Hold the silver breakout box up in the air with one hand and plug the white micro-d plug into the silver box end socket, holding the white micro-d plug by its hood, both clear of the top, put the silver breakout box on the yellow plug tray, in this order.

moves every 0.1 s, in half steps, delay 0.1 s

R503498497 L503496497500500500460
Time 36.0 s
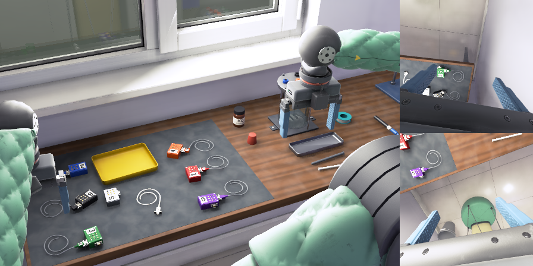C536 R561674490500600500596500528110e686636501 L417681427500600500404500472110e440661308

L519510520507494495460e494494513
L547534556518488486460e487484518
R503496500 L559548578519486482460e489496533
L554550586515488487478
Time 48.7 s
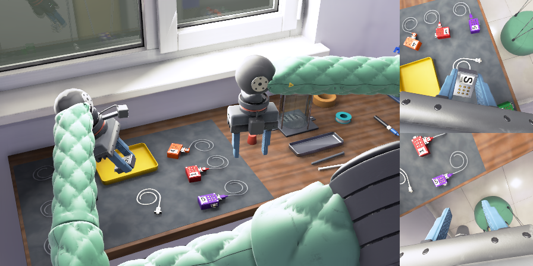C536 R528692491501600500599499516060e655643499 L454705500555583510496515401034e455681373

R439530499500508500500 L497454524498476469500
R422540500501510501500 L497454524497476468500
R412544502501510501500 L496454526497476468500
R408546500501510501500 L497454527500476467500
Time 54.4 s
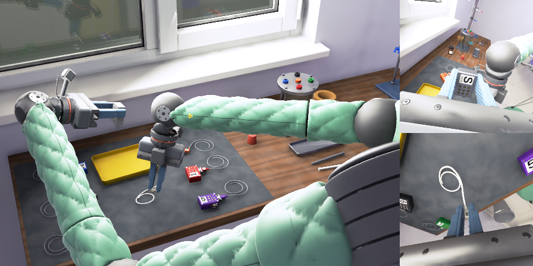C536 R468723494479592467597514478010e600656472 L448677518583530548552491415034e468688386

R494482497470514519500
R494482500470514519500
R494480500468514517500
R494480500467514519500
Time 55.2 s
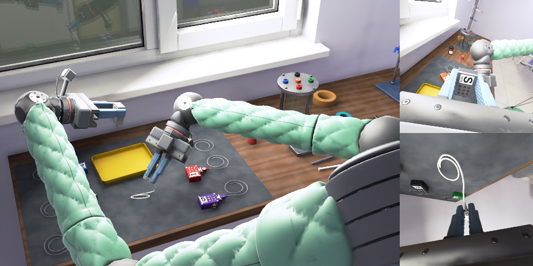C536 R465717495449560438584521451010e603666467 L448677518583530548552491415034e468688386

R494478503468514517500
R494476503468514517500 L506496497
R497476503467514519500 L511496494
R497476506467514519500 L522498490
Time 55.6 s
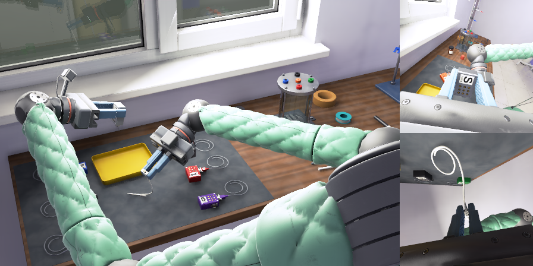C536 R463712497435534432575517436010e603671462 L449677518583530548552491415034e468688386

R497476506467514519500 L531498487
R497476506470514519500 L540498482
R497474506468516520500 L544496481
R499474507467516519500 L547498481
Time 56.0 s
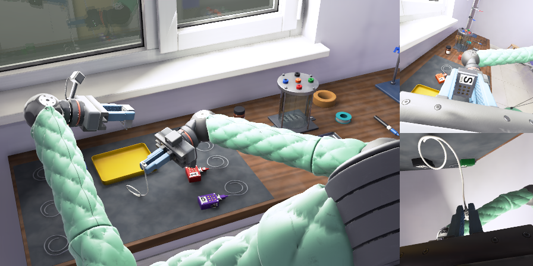C536 R462709499426512434567511427010e602674459 L455677516582530548552491415034e470691382

R500476508467514519500 L547498481501500499500
R500476508468514517500 L543498482
R499478507468514517500e468478493 L535498486
R500474508472512516500e475476501 L526498489500500500500
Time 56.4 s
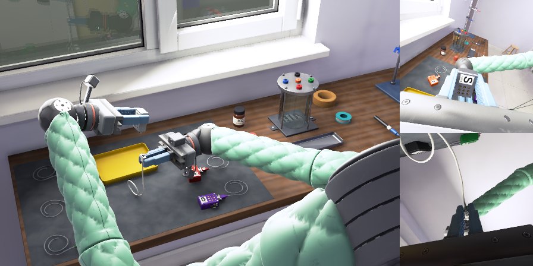C536 R461705500420487442558500419010e600678454 L464677512582530548553491415034e473697377

R505472512477512514500e476480500 L518498492
R508468510482508511500e480486495
R507466507488506508500
R509466505
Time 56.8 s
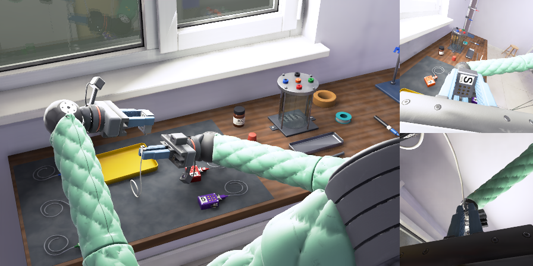C536 R461700503418472451553492416010e601680452 L467678511582530548553491415034e475698375

R509468502
R509476502
R506484503 L504496498
hold
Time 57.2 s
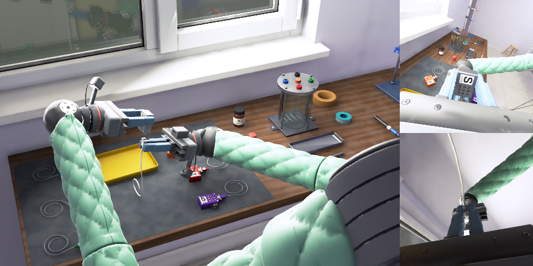C536 R461695504417470452552492415010e603683452 L467678511582530548553491415034e475698375

R504492498
hold
hold
hold
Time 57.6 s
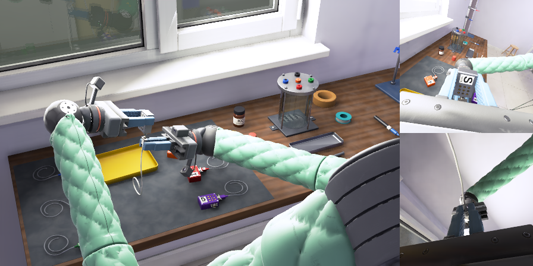C536 R461694505417470452552492415010e603683452 L467678511582530548553491415034e475698375

hold
hold
hold
hold
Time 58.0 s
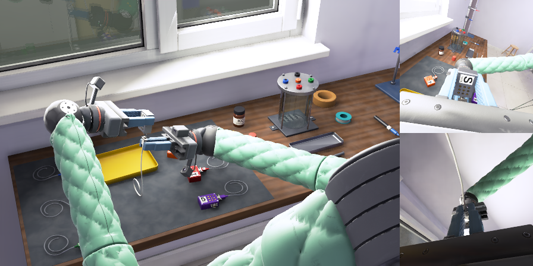C536 R461694505417470452552492415010e603683452 L467678511582530548553491415034e475698375

hold
R503492497497500500500
R503488497
R504488496499500501500
R506490497499500501500
R506492500
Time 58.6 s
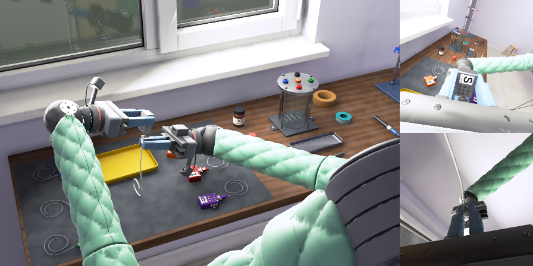C536 R461693504418469452552491415010e604683452 L467678511582530548553491415034e475698375

hold
R504494498
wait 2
R504494498503500500500
hold
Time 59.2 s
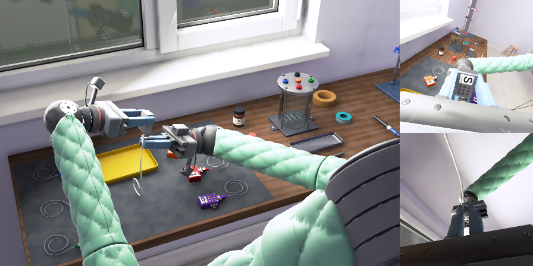C536 R461693505418469453552490415010e604683452 L467678511582530548553491415034e475698375

R506492500
R504492498501500499500
R504490498
R506490500
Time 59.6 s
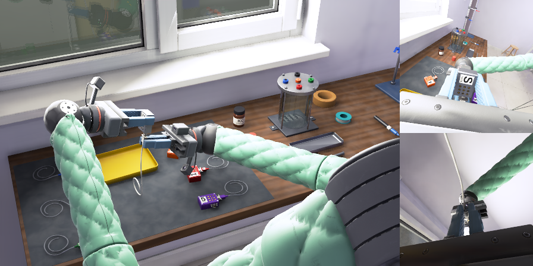C536 R462693505417470452552491415010e604683452 L467678511582529548553491415034e475698375

R506488500
R506486500 L501498499499500501500
R506486500 L500502497
R506486500499500504500 L501506496499500504500
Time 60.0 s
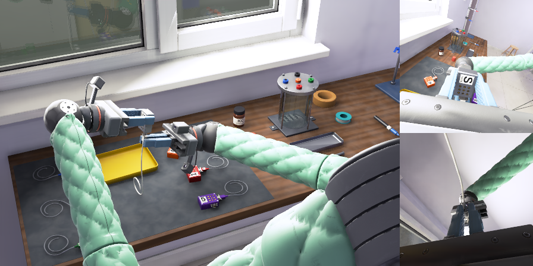C536 R462692505417471452552491415010e605683452 L467677511583529548553491415034e475698376

R506484500 L501508496
R506482500 L498508496
R506482500 L498508496
R506484500499500504500 L500506497499500504500
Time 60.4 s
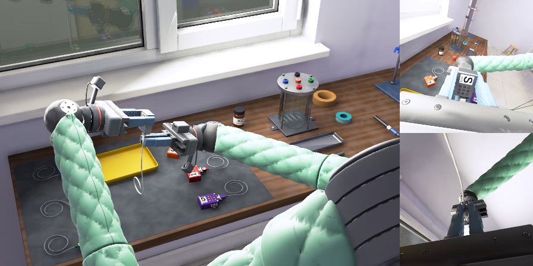C536 R462691505417471452552491415010e605683452 L467678511582530548553491415034e475698375

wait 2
R506488500 L500504497500500503500
R504492498499500501500 L500500497
R504494498 L501496499500500500500
R503496497500500500500 L501494499
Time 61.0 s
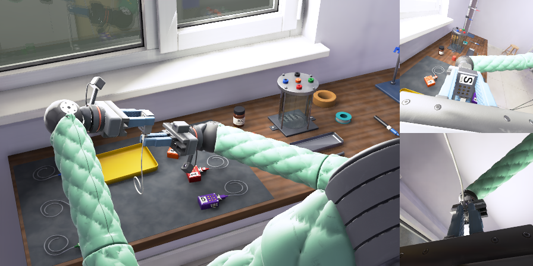C536 R462691505417471452552491415010e605683452 L467678511582530548553491415034e475698375

L504494498
hold
L504494498
hold
R503498497500500500526
hold
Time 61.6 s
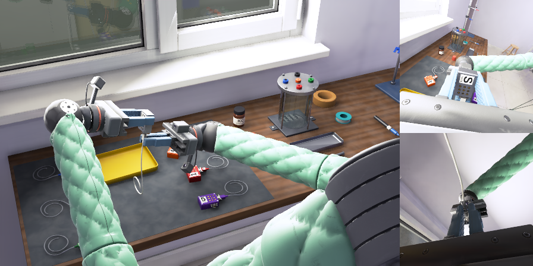C536 R462691505418470452552491415010e605683452 L467678511582530548553491415034e475698375

hold
hold
hold
R510496501
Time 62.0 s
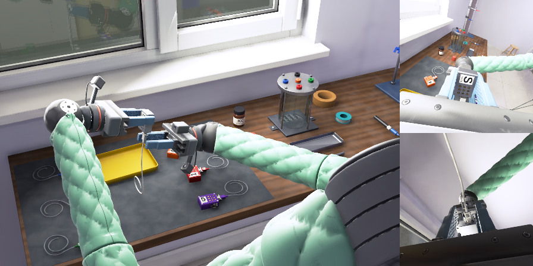C536 R462692505418470452553491415036e604683452 L467677511582530548553491415034e475698376

R516500503
R526504510
R538504515
R555504517 L500500503499500504500
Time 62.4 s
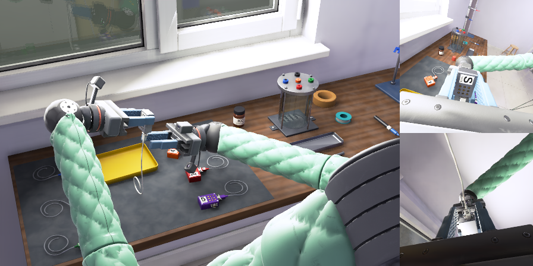C536 R466693507417470452552491415036e608685453 L467677511582530548553491415034e475698376

R567502515 L499504507496498507500
R580496510 L495512514491498513500
R588490504 L491522522487498520500
R594486501 L489530527483498528500
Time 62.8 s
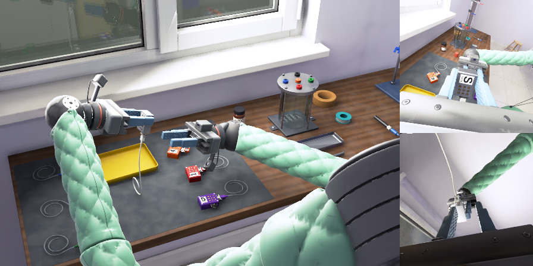C536 R479694510417471452552491415036e618691453 L466680514580537547554491416034e473696377

R595484497 L485534532480498534500
R588482496 L483534533479498535500
R572484495 L483536533479498535500
R549490496 L483534533479496535500
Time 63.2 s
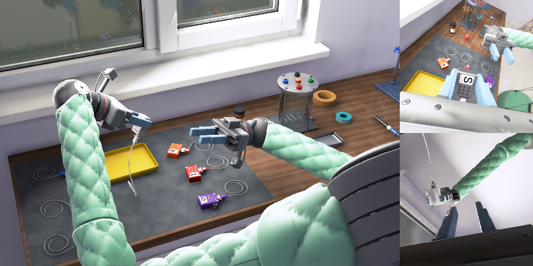C536 R499691509417471452552491415036e640701451 L462689521566563540557492418034e465687383

R532492497 L482534535479496535500
R515494498 L482532532479498532500
L482534532478498534500
R504496498 L482532532479498535500
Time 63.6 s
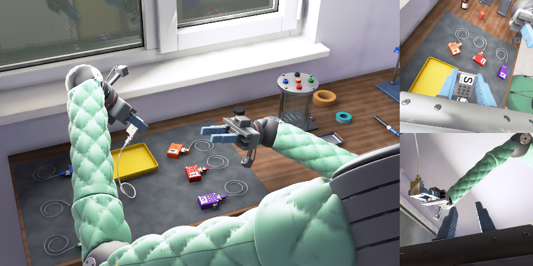C536 R503690509417470452552491415036e643702451 L458696528551581531560493420034e463681390

L483528531480498534500
L482528532480496534500
L482528532480496534500
L482530532479498535500
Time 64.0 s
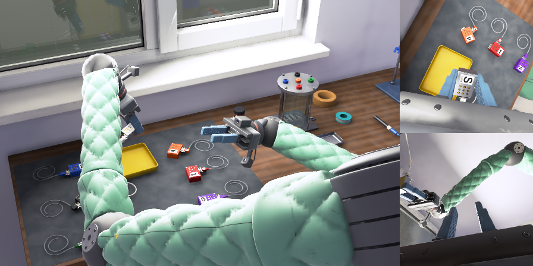C536 R503690509417470452553491415036e643702451 L454704535529594518563496422034e462673400

L483530531480498534500
L484534529482498532500
L487538523484498526500
L491550516488500519500
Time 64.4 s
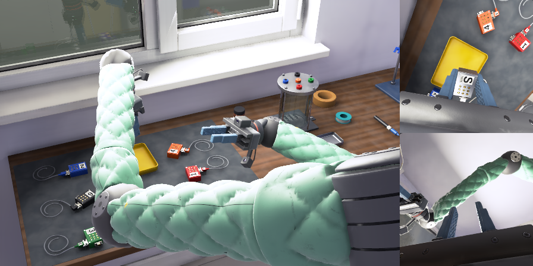C536 R503690509418470452553491415036e643702451 L450711542507600504564499423034e465666412

L496558507495500512500
L501562501497500506500
L501556499
L503540500
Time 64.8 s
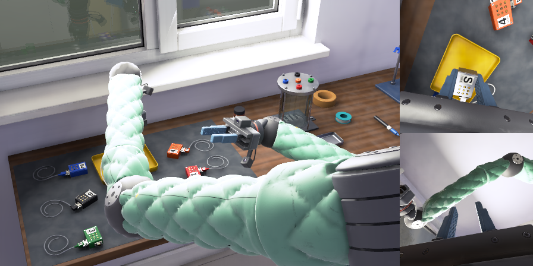C536 R503690509417470452552491415036e643702451 L448724544500600500564500423034e470666418

L504524498
L504508498
hold
hold
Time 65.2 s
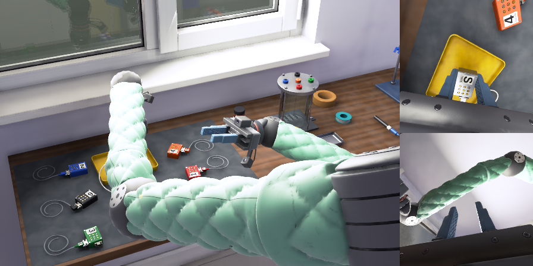C536 R503690509417470452552491415036e643702451 L449730544500600500564500423034e472668418

hold
hold
hold
L501494499
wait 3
L501502499e510484522
L500512497e514488523
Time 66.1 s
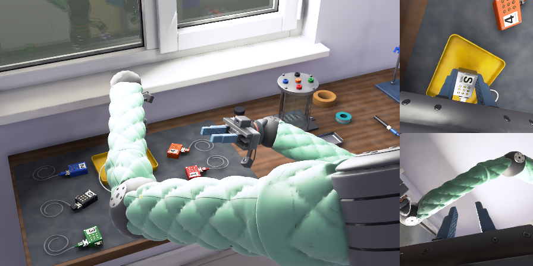C536 R503690509418470452553491415036e643702451 L448730544500600500564500423034e472668418

L498524496500498500500e521496524
L503534497e527500527
L503532497e525498526
L501524496e523494526
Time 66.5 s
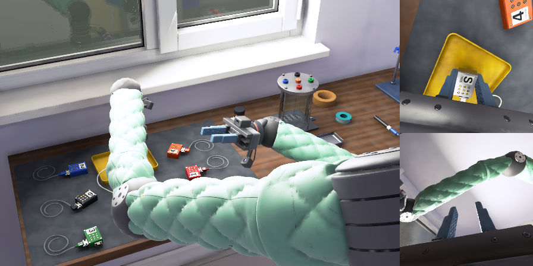C536 R503690509417470452553491415036e643703451 L448736544500600499565500424034e473668419

L501514496
L503504497
hold
hold
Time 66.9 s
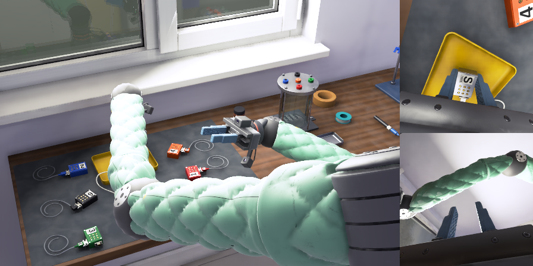C536 R503690509417470452553491415036e643702451 L448739543499600500565500424034e474669419

L501500499500500500516
hold
hold
L504496498
hold
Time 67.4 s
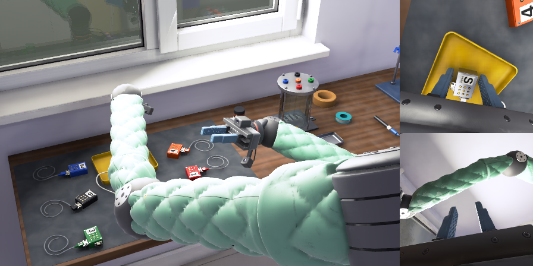C536 R503690509417470452553491415036e643702451 L448740543499600499565500424050e474669419

L504490498
L504482498
L501464499
L501448499
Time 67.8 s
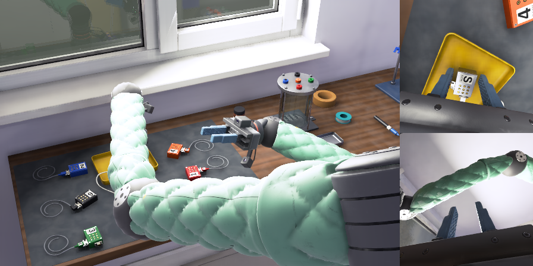C536 R503690509417470452553491415036e643702451 L448738543499600500565500424050e474669419

L501428499
L503418497
L503414497
L504424498
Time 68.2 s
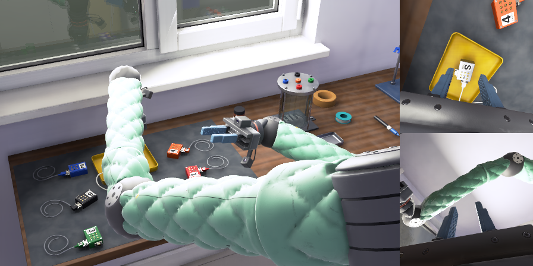C536 R503690509417470452553491415036e643702451 L448723543499600500565501424050e470667417

L501446499
L501464499
L501480499
Le507486519
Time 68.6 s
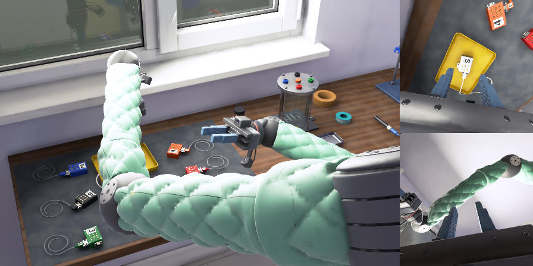C536 R503690509418470452553491415036e643702451 L448714543499600500565500424050e468664417

hold
hold
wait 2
L504496498
L506496500
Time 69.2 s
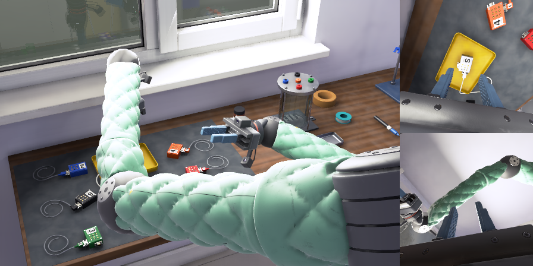C536 R503690509418470452553491415036e643702451 L448713543499600500565500424050e467663417

hold
L504496498
hold
hold
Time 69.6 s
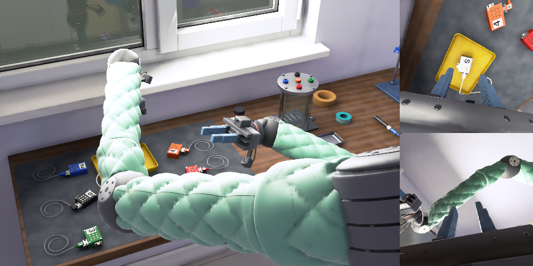C536 R503690509417470452553491415036e643702451 L448713544499600500565500424050e467663418

hold
hold
hold
hold
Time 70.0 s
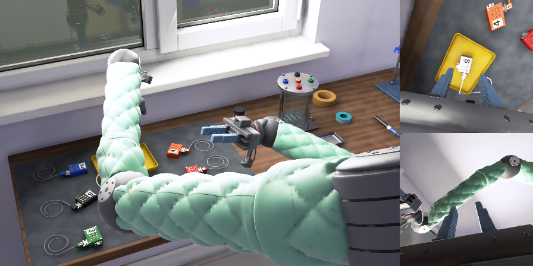C536 R503690509417470452553491415036e643702451 L448713544499600500565500424050e467663417

hold
hold
hold
hold
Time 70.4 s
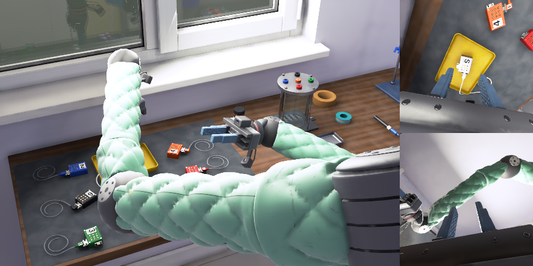C536 R503690509417470452553491415036e643702451 L448713544499600500565500424050e467663417

done
